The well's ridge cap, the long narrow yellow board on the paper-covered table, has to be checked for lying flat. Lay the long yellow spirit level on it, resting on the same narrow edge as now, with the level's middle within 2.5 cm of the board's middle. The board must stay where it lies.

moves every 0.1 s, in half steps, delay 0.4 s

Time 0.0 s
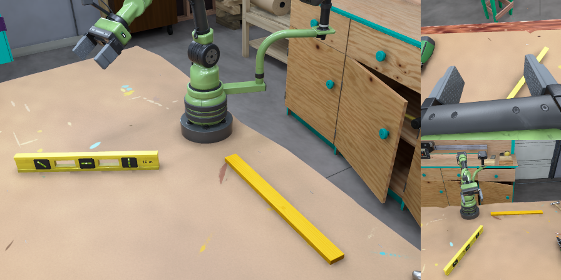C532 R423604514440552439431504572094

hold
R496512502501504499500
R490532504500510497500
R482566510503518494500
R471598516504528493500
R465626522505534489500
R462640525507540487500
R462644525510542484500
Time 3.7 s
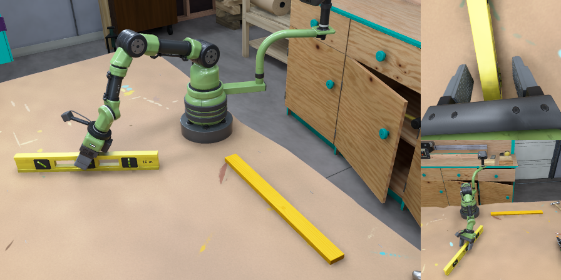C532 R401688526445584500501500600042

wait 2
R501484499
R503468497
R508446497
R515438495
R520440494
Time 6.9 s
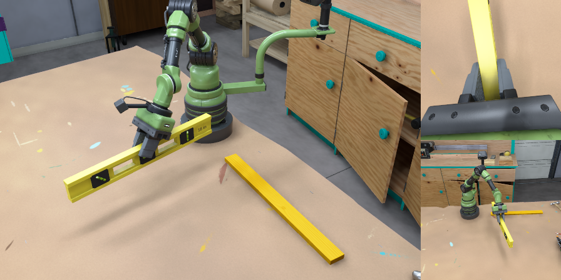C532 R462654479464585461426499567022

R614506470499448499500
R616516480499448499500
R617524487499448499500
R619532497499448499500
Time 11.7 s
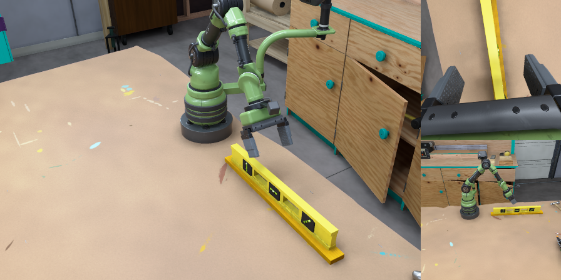C532 R537660489527584452413500450094

hold
hold
hold
hold
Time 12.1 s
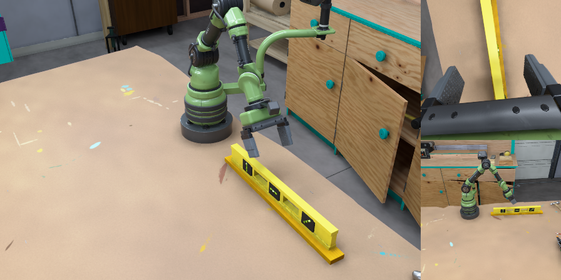C532 R537660489527584452413500450094

done
